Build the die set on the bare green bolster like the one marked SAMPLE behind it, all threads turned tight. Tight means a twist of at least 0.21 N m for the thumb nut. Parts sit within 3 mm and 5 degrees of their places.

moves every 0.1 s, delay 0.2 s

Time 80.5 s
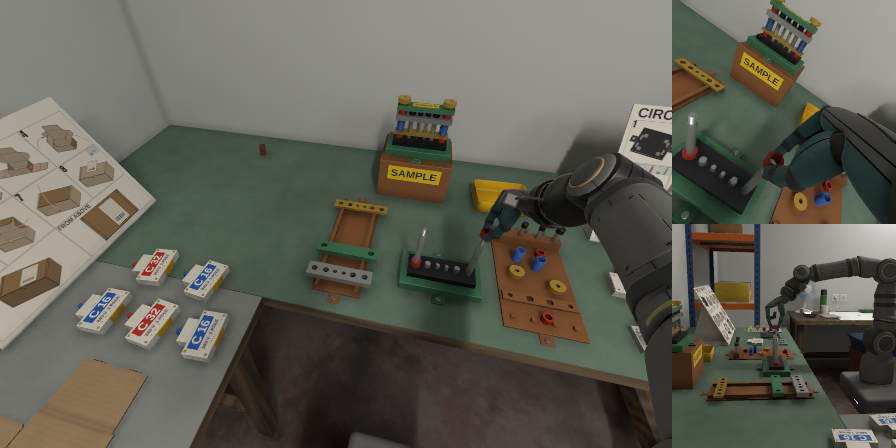C544 R566600349474596506523501597007t513525605i513552606m505537555e548550247

R501503500502500501500
R502506500
R502512500502500501500
R501518500
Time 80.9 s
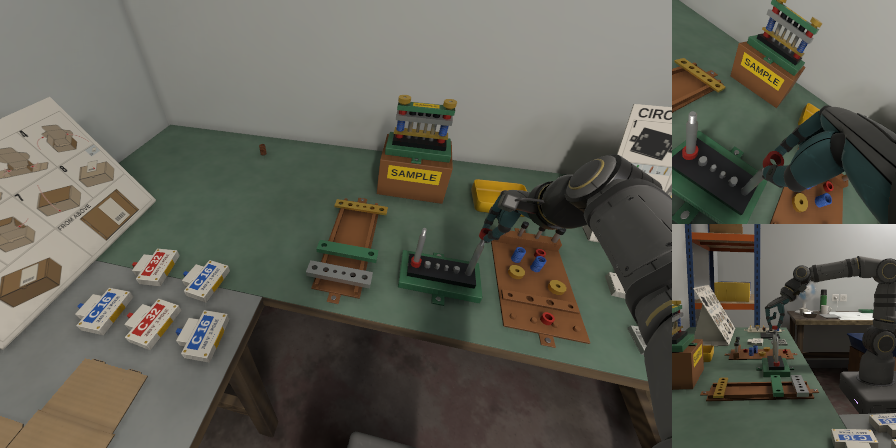C544 R566601349474596506523500597007t513525605i513552606m505537555e548550247

R500523500
R500526500
R500531500t500508498m500500499
R501535500
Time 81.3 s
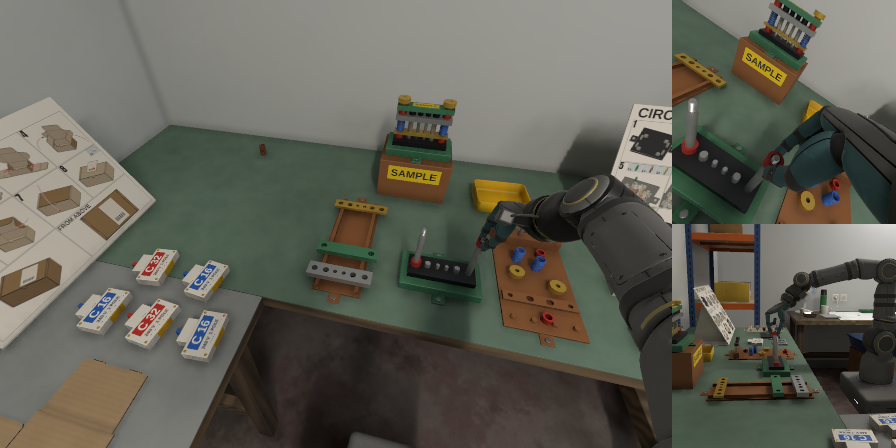C544 R567607349473596508523499597007t513525605i513552606m505537555e548550248

R501538500
R501537500
R501531500
R501523500
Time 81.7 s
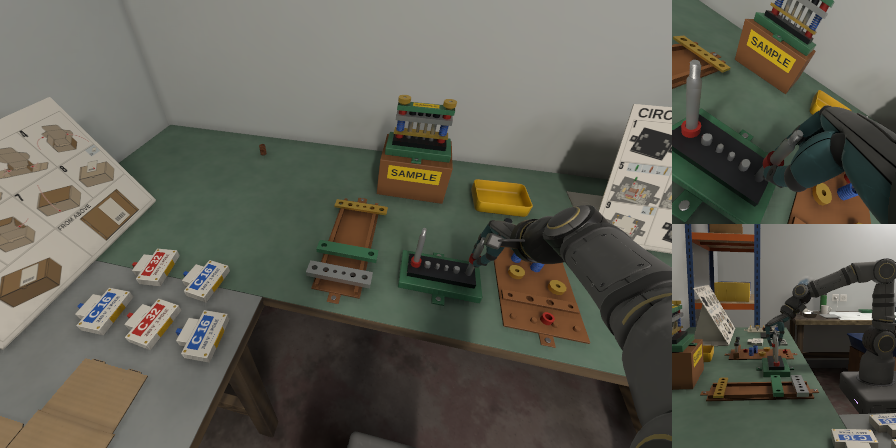C544 R566619349473596508523499597007t512525605i513552606m505537554e548550250

R501513500
hold
hold
hold
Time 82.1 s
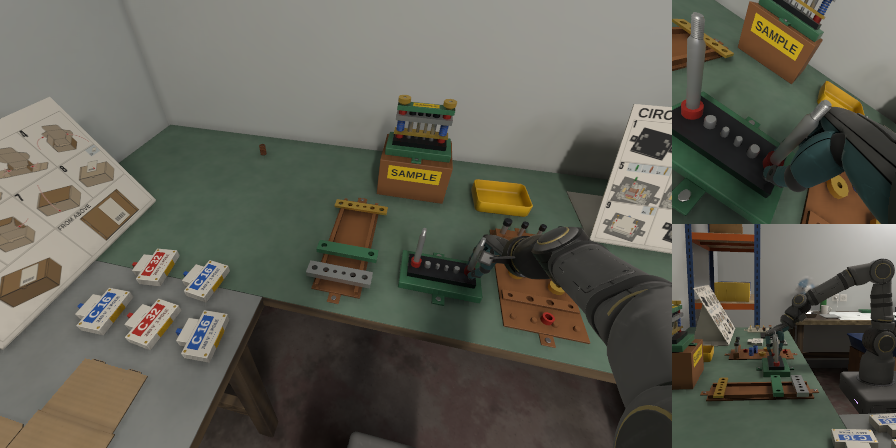C544 R567626349473596508523499597007t512525605i513552606m505537554e549550253

Rt500506499i501493498
Rt500502499i500498499
Rt500499500i500501500
Rt500499500i500501500
Rt500498500i500502500
